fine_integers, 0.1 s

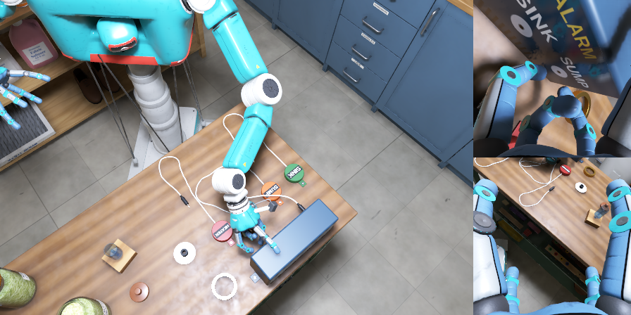R 387 -142 328, 24 81 -54, 78 -49 -39, 126, tips 0 -73 123, 72 0 123, 0 72 123, -72 0 123. L 650 461 59, 61 39 -69, 38 63 68, 66, tips 0 97 106, 18 0 123, 0 17 79, -18 0 123. Base. Camera 885 437 1086, -44 -4 -90, -8 100 -1
38683,-14222,32819,-20742,-8708,-7796,12610,0,-7255,12322,7237,0,12328,0,7237,12328,-7237,0,12328,65033,46077,5921,8293,23765,8409,6603,0,9668,10623,1818,0,12317,0,1725,7899,-1821,0,12292,0,0,0

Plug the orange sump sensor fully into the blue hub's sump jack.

38683,-14223,32818,-20740,-8712,-7805,12610,0,-7253,12323,7235,0,12329,0,7235,12329,-7235,0,12329,64413,45479,6362,8293,23764,8409,6609,0,9787,10584,1858,0,12319,0,1713,7904,-1815,0,12295,-13,0,4
